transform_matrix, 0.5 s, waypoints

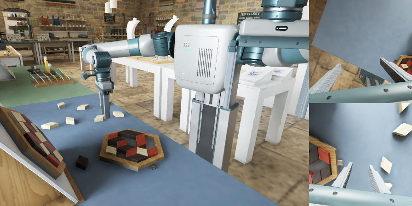R 419 -308 75, 0 1 -100, -35 -94 -1, 53. L 506 380 316, 0 0 -100, 40 -92 0, 128. Base. Camera 956 476 458, -71 -62 -33, -66 75 2
right matrix: 0.937 -0.349 0.002 0.419 -0.349 -0.937 0.006 -0.308 -0.001 -0.006 -1.000 0.075; gripper: 0.053
left matrix: 0.916 0.401 -0.001 0.506 0.401 -0.916 -0.002 0.380 -0.002 0.001 -1.000 0.316; gripper: 0.128
base: 0.000 0.000 0.000

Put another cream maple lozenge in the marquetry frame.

right matrix: 0.910 -0.414 0.002 0.386 -0.414 -0.910 0.002 -0.407 0.001 -0.002 -1.000 0.053
left matrix: 0.916 0.401 -0.001 0.506 0.401 -0.916 0.000 0.379 -0.001 0.000 -1.000 0.316
